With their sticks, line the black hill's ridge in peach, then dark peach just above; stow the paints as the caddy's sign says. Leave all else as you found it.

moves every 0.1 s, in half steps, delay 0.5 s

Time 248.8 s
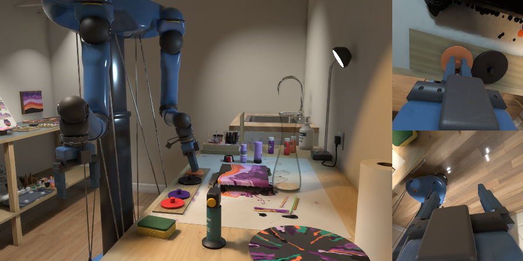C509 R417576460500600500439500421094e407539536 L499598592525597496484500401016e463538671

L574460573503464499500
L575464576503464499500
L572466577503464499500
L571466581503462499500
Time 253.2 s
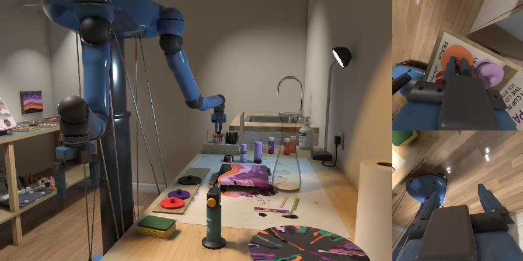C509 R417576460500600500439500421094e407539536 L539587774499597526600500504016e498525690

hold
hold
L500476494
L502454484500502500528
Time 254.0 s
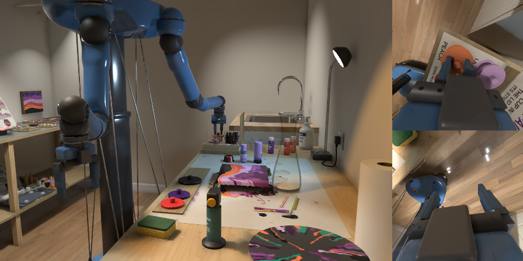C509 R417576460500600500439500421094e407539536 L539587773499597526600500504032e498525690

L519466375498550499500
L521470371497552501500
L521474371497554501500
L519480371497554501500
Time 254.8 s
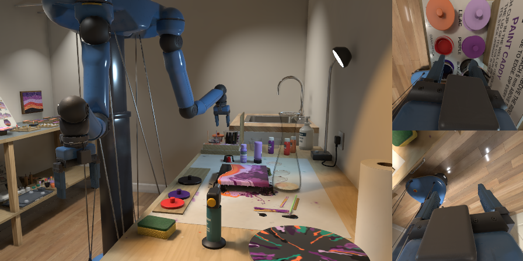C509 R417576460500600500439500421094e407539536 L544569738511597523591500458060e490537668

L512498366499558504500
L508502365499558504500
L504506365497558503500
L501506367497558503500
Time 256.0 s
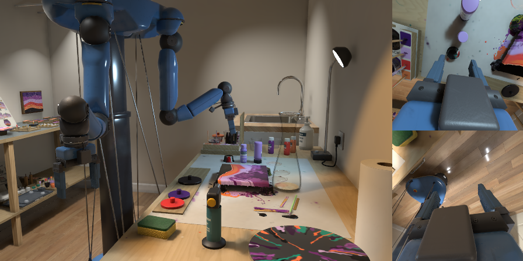C509 R417576460500600500439500421094e407539536 L549567651519598499485502401060e466542644

L452516374496560499500
L449516375496560501500
L447516375494560500500
L445516376494560500500
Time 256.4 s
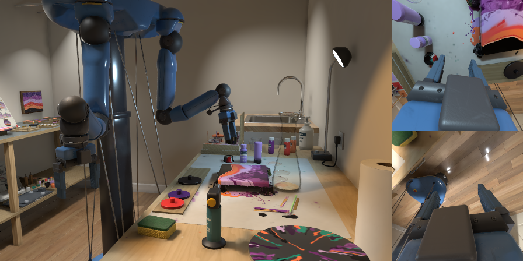C509 R417576460500600500439500421094e407539536 L542569623516598491443502418060e461542646

L442516379494558500500
L440516378492558499500
L437516380491558501500
L436516381491558501500
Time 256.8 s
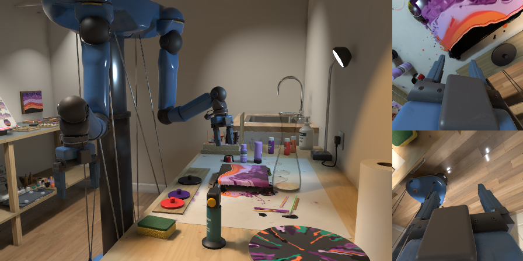C509 R417576460500600500439500421094e407539536 L532572596511598483413502451060e463542649

L435516381492558504500
L434518383492558504500
L434518383492558504500
L431518384492556504500
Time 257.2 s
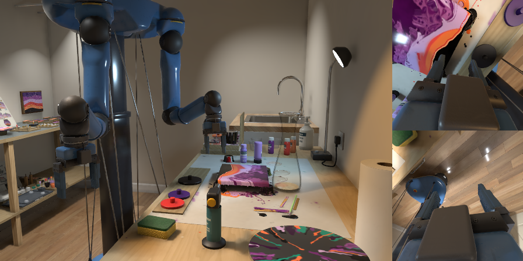C509 R417576460500600500439500421094e407539536 L519576570503597476400501492060e469542646

L431518384492556505500
L432522386494556506500
L436526394494552504500
L440530406494546504500
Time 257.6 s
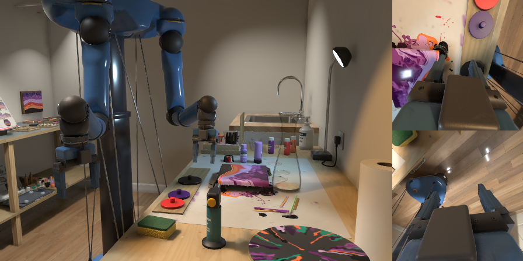C509 R417576460500600500439500421094e407539536 L505579545490596473406500535060e476541633

L455530431496532505500
L471528458497518503500
L483516481
L495504496
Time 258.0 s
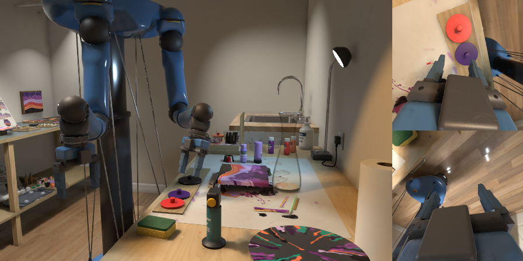C509 R417576460500600500439500421094e407539536 L490584520476594476429499570060e481536613

hold
hold
L497514497500500500478
L491526495
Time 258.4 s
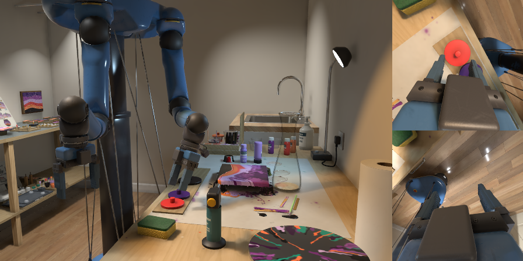C509 R417576460500600500439500421094e407539536 L482590507468593480445499583060e482528597

L488532493
L486534493
L488532491500500500467
L492526493
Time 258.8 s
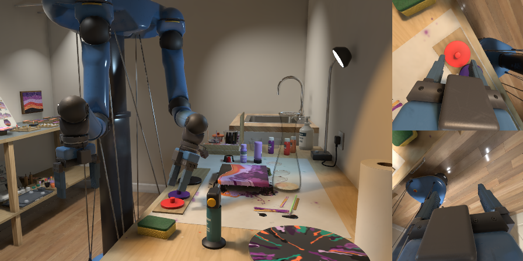C509 R417576460500600500439500421094e407539536 L482591507469593479445500583060e482528597

L494514498
L498504499
hold
L502500501500500500476
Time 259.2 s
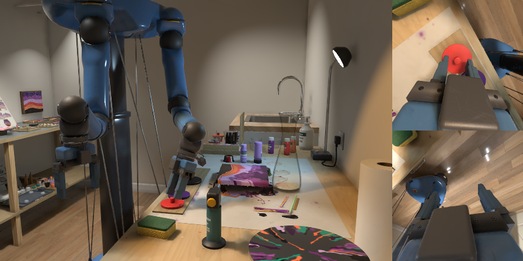C509 R417576460500600500439500421094e407539536 L479598506468593480445499583035e481527594

hold
hold
hold
hold
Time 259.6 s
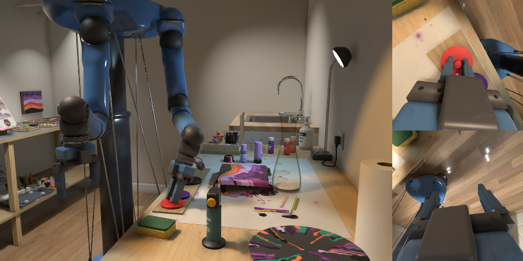C509 R417576460500600500439500421094e407539536 L478601505468593480445499583024e481525592

hold
L499480502
L502462505500498500500
L512456519500492500500
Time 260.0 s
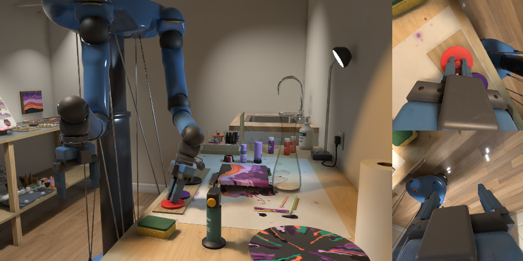C509 R417576460500600500439500421094e407539536 L478601505468593480445499583016e481525592

L524458539500484500500
L542458562500476500500
L556458582500468500500
L565460596500462500500
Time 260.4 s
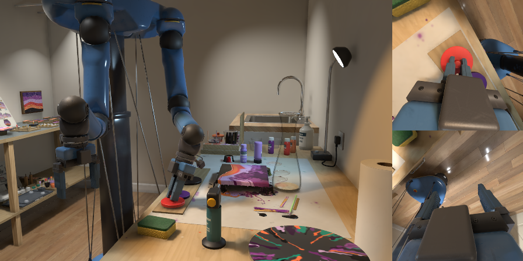C509 R417576460500600500439500421094e407539536 L478598505469593479445500583016e481526593

L568462601500458500500
L569464603502456501500
L569466603502456501500
L571468604502458501500
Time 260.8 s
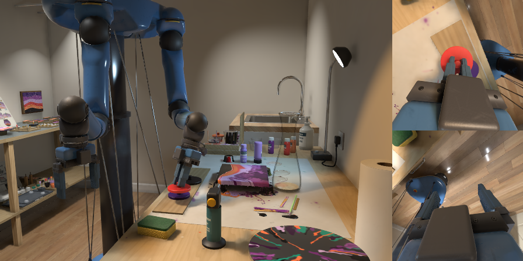C509 R417576460500600500439500421094e407539536 L485589515472593475433500574016e480533605

L571470604500458500500
L571470604501456498500
L570470606503456499500
L570470608502454501500
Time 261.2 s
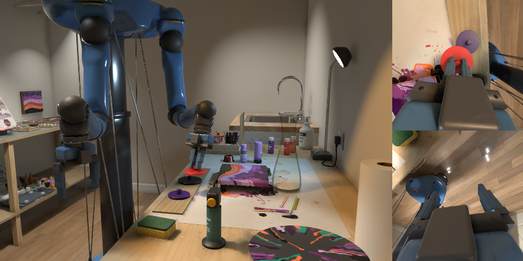C509 R417576460500600500439500421094e407539536 L500580537481593467413500550016e478540626

L570470608500454500500
L569470610501454498500
L566470611503454499500
L564472612502452501500
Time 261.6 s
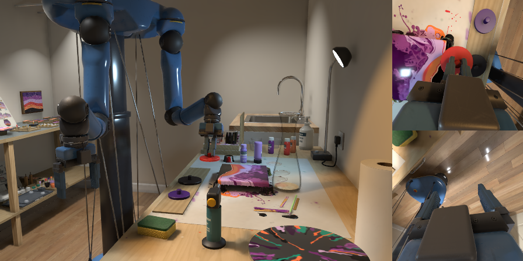C509 R417576460500600500439500421094e407539536 L515573560493593463402500520016e473542641

L561474613502450501500
L557474618503450499500
L554476621503448499500
L549478624500446500500
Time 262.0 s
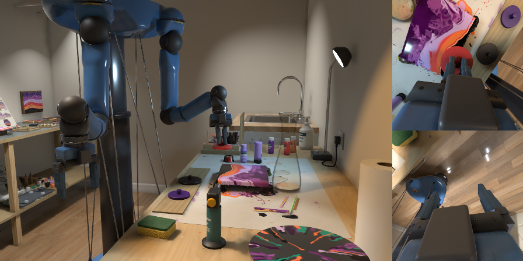C509 R417576460500600500439500421094e407539536 L530566584506593462401500485016e466542647

L542478626500444500500
L537480628503442499500
L529482632503442499500
L520484633502440501500
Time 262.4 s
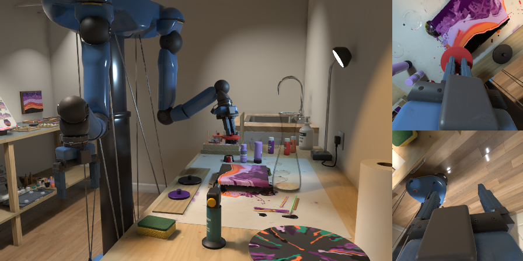C509 R417576460500600500439500421094e407539536 L544560612520593468416500446016e462542646

L513486634502438501500
L502490637502438501500
L493492638502438501500
L483494636502438501500
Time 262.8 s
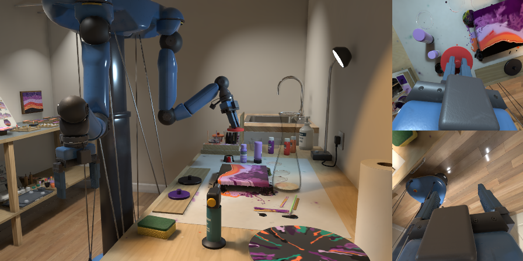C509 R417576460500600500439500421094e407539536 L551555640532593479445500416016e465542644

L475498635502436501500
L471506634500436500500
L468512631502436501500
L468520629502434501500
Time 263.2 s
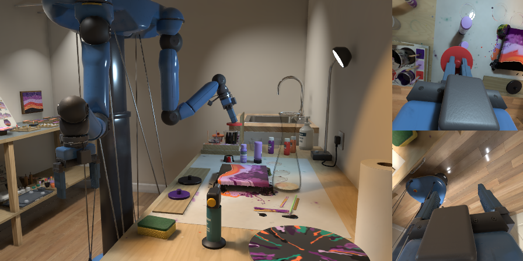C509 R417576460500600500439500421094e407539536 L552553665537593493482500402016e468542644

L468526625502434501500
L469534621502436501500
L471542615502436501500
L475548612502434501500
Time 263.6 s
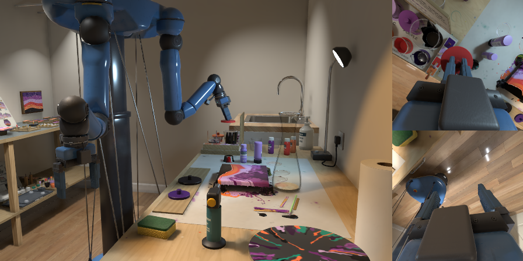C509 R417576460500600500439500421094e407539536 L545554697535593512535499406016e473542647

L478556609502434501500
L482566604503438499500
L483572596503442499500
L488566568500458500500
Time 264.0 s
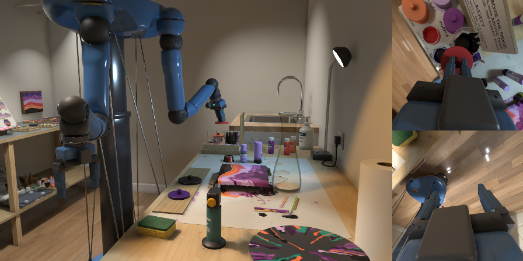C509 R417576460500600500439500421094e407539536 L539561723525593527574500433016e477542653

L492552540500474500500
L498528518
hold
L500500500
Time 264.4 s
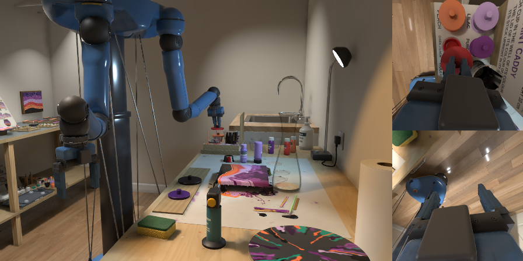C509 R417576460500600500439500421094e407539536 L534575745510593536597500474016e483540661

hold
L500502500
L500512500
L500522500
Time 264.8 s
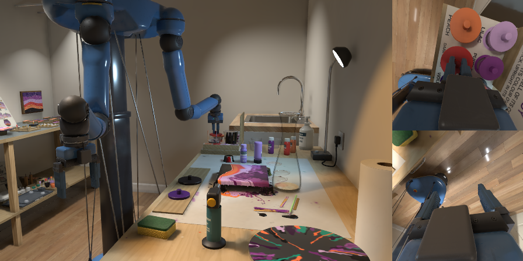C509 R417576460500600500439500421094e407539536 L533582751506593537599500485016e484539664

L500526500
L500524500500500500516
L500514500
L500504500
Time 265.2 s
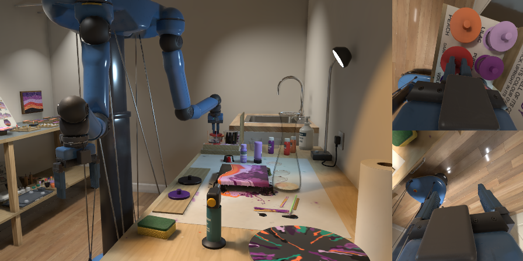C509 R417576460500600500439500421094e407539536 L533582751506593537599500485016e484539664

hold
hold
hold
hold
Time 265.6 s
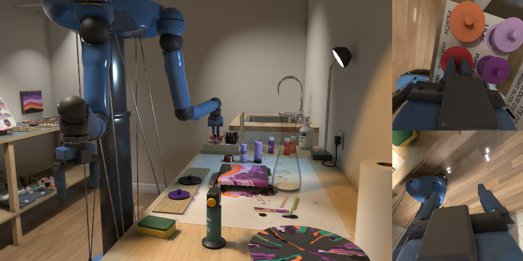C509 R417576460500600500439500421094e407539536 L533588751505593537599500485016e484539664

hold
L499476491
L497452478500502500528
L495440454497516501500
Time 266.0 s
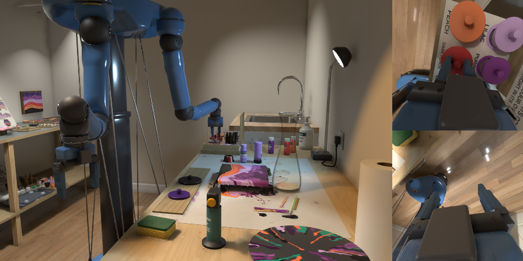C509 R417576460500600500439500421094e407539536 L533588751506593537599500485032e484539664

L493438432495532502500
L494442411492548505500
L497452397491558507500
L501464390490564509500
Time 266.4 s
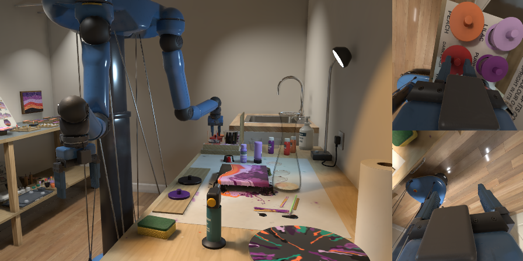C509 R417576460500600500439500421094e407539536 L533584749506593537599500485032e484539663

L508472390490566509500
L517480389492564510500
L522490385494564511500
L531498379496566511500
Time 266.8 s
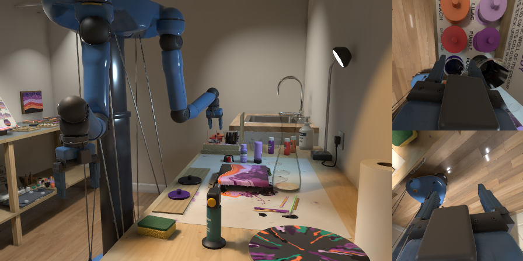C509 R417576460500600500439500421094e407539536 L532571733513594531591501459060e479541656

L536506375497566509500
L539512374497564509500
L539518374497564508500
L534520370497564508500
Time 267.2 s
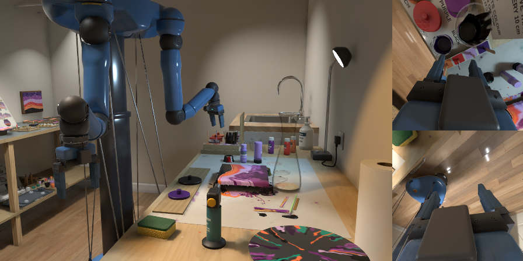C509 R417576460500600500439500421094e407539536 L535566709517597518561504421060e473542648

L526520369497566508500
L514518367498566506500
L502518365498566506500
L489516366498564506500
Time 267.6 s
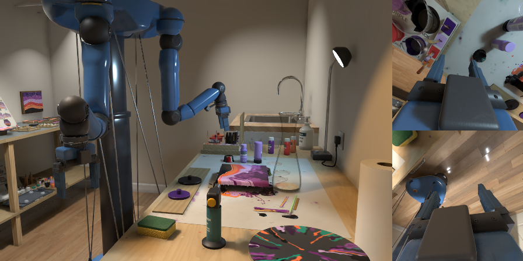C509 R417576460500600500439500421094e407539536 L543568678516598508511506401060e468542643

L477514369496564505500
L466512369497564503500
L459512371497562503500
L452512374497560503500
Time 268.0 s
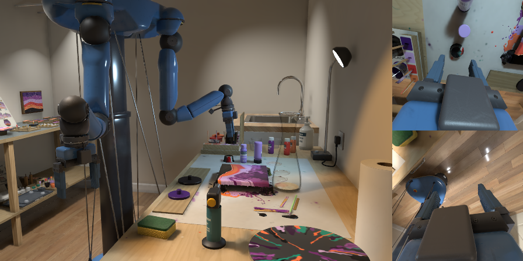C509 R417576460500600500439500421094e407539536 L547571653513599501469505405060e465542644

L445512376496560501500
L440512376494558500500
L437512380493556502500
L435512381493556502500
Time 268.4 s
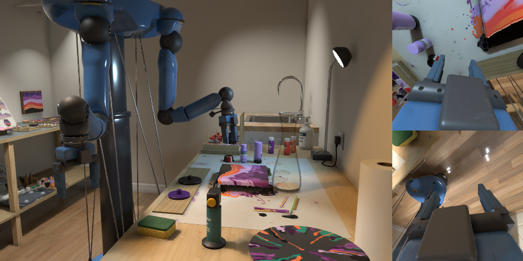C509 R417576460500600500439500421094e407539536 L540574621508599495425503434060e463542647

L434514383491556501500
L431514384491554501500
L429514383493554502500
L428512383492554504500
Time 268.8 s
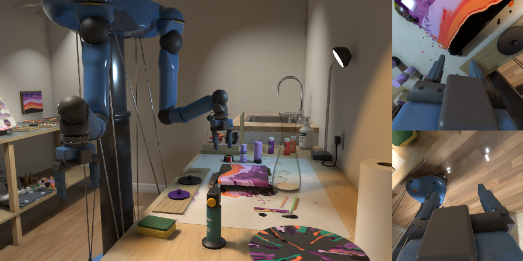C509 R417576460500600500439500421094e407539536 L529576598505599490406502467060e464542649

L427512384490554503500
L426516386492554504500
L426518386492552505500
L427522389492550505500
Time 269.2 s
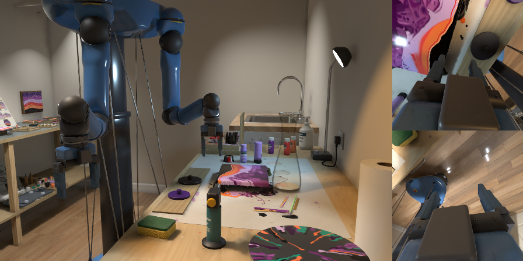C509 R417576460500600500439500421094e407539536 L515579573500599485400501508060e469542646

L431528397494546506500
L447532423496534505500
L464530451497522503500
L483520477497510501500
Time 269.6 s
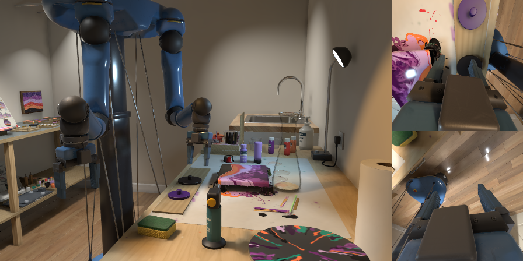C509 R417576460500600500439500421094e407539536 L499582548491598482411500546060e475542634

L495506492
hold
hold
L499512497500500500478
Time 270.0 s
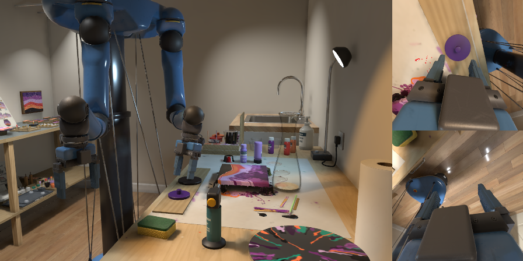C509 R417576460500600500439500421094e407539536 L486589530482597483429499570060e477538618

L495526496
L491534495
L492536493
L494534494498500499478
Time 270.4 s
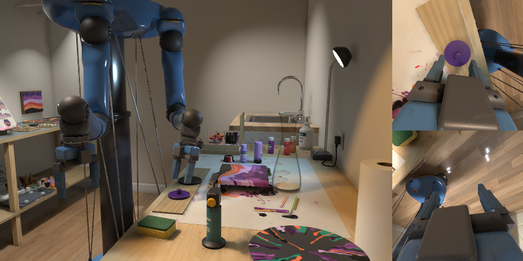C509 R417576460500600500439500421094e407539536 L485590528481597483431500572060e477537615

L495528496
L496516499
hold
hold
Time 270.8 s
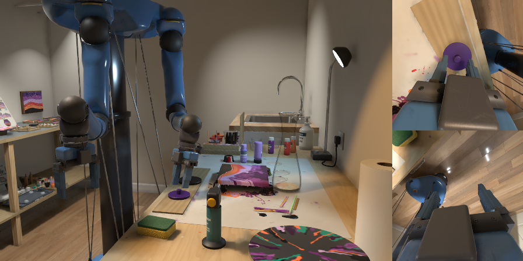C509 R417576460500600500439500421094e407539536 L484596526481597483431499572039e477537615

L500500500500500500476
hold
hold
hold
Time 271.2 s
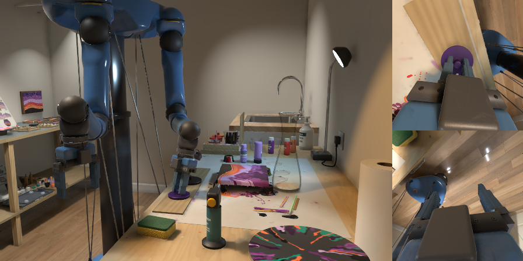C509 R417576460500600500439500421094e407539536 L483601526482597482431500572024e477537614

hold
hold
L501480503
L504460506500498500500
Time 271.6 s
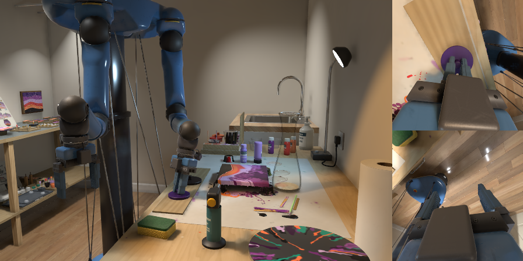C509 R417576460500600500439500421094e407539536 L483601525482597482431500572016e477537614

L520452526500488500500
L539452552500478500500
L555456577500468500500
L566460594502460501500
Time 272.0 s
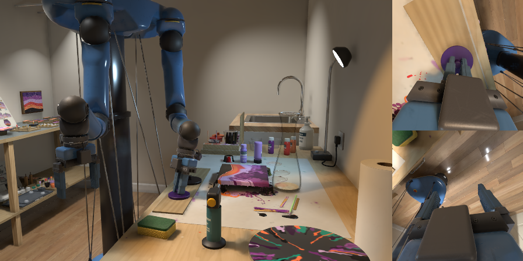C509 R417576460500600500439500421094e407539536 L483601526482597482431500572016e477537614

L572466602502458501500
L573470603500456500500
L573472603501456498500
L575472606503456499500
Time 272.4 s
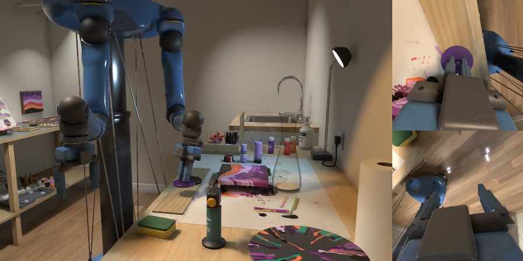C509 R417576460500600500439500421094e407539536 L489590533484597480423501564016e477539620

L575474606502454501500
L573474605500454500500
L572474607501454498500
L573476609503454499500
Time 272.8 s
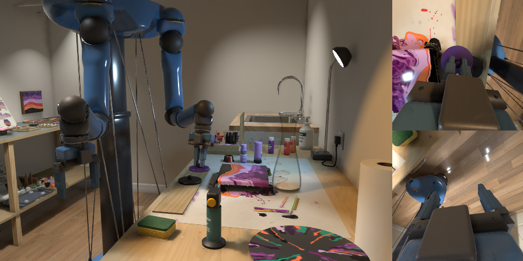C509 R417576460500600500439500421094e407539536 L504583555490596475407500536016e474542637

L571476610503452499500
L568478612503452499500
L566478613503450499500
L562478616502448501500
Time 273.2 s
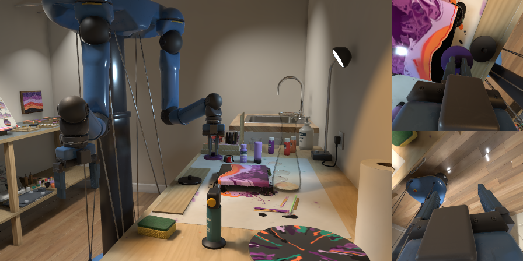C509 R417576460500600500439500421094e407539536 L522576581500596473400500498016e465542649

L557480620502448501500
L551484623503446499500
L544486626503442499500
L536486630503440499500
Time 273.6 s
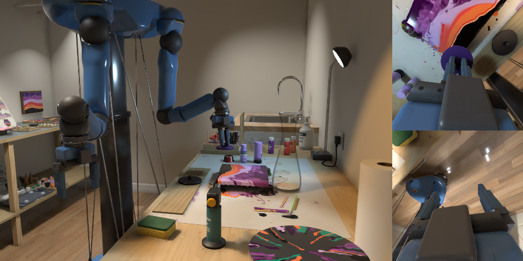C509 R417576460500600500439500421094e407539536 L535572602508596475405500468016e462542649

L525488632501440498500
L516490633500438500500
L504490635502436501500
L494490636502436501500
